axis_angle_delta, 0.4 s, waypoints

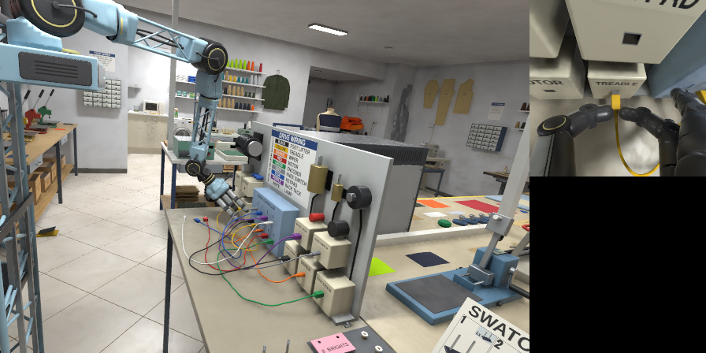R 714 275 67, 69 -16 -71, -11 -99 11, 7, tips 0 -18 159, 30 95 176, 0 12 161, -30 95 176. Base. Camera 230 -982 565, 43 87 -24, 90 -41 11

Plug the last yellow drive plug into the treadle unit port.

position: 0.5 0.0 0.0; rotation: -0.41 -0.20 -0.89 1.6; gripper: 0.0; thumb: 0.0 1.9 -1.3; index: 0.0 0.0 0.0; middle: 0.0 -2.9 -2.1; ring: 0.0 0.0 0.0
base: 0.0 0.0 0.0
